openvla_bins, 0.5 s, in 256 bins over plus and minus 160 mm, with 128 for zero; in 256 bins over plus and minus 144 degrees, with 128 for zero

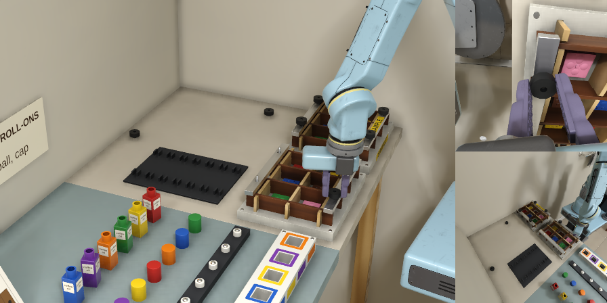R 220 76 1477, -1 88 48, -100 -5 8, 23. Camera 855, 1 -88 -48

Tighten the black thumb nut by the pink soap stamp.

121 131 122 128 177 155 0
